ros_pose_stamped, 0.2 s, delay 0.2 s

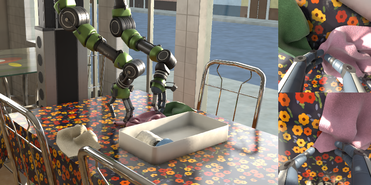R 434 21 818, -1 0 -100, 93 38 -1, 51, tips 0 -34 145, 12 34 147, -12 34 147. L 478 198 828, 0 0 -100, 43 -90 0, 1, tips 0 8 146, 12 -10 147, -12 -11 145. Base. Camera 1882 -880 1391, -79 55 -26, 57 82 2
right_pose: {position: {x: 0.4345, y: 0.0209, z: 0.8177}, orientation: {x: -0.559, y: -0.829, z: 0.003, w: 0.002}}
right_gripper: {position: 0.0510}
right_thumb: {thumb_x: 0.0000, thumb_y: -0.0344, thumb_z: 0.1450}
right_index: {index_x: 0.0115, index_y: 0.0339, index_z: 0.1468}
right_middle: {middle_x: -0.0115, middle_y: 0.0335, middle_z: 0.1470}
left_pose: {position: {x: 0.4776, y: 0.1981, z: 0.8277}, orientation: {x: -0.975, y: -0.223, z: -0.001, w: 0.001}}
left_gripper: {position: 0.0012}
left_thumb: {thumb_x: 0.0000, thumb_y: 0.0076, thumb_z: 0.1456}
left_index: {index_x: 0.0115, index_y: -0.0101, index_z: 0.1473}
left_middle: {middle_x: -0.0115, middle_y: -0.0113, middle_z: 0.1452}
base: {forward: 0.0000, left: 0.0000, turn_left: 0.000}

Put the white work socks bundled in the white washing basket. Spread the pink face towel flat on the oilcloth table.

right_pose: {position: {x: 0.4365, y: 0.0238, z: 0.7988}, orientation: {x: -0.547, y: -0.837, z: -0.008, w: -0.002}}
right_gripper: {position: 0.0514}
right_thumb: {thumb_x: 0.0000, thumb_y: -0.0349, thumb_z: 0.1449}
right_index: {index_x: 0.0115, index_y: 0.0341, index_z: 0.1471}
right_middle: {middle_x: -0.0115, middle_y: 0.0340, middle_z: 0.1473}
left_pose: {position: {x: 0.4775, y: 0.1985, z: 0.8276}, orientation: {x: -0.975, y: -0.222, z: -0.001, w: 0.001}}
left_gripper: {position: 0.0000}
left_thumb: {thumb_x: 0.0000, thumb_y: -0.0201, thumb_z: 0.1287}
left_index: {index_x: 0.0115, index_y: 0.0144, index_z: 0.1354}
left_middle: {middle_x: -0.0115, middle_y: 0.0074, middle_z: 0.1372}
base: {forward: 0.0001, left: 0.0000, turn_left: 0.000}
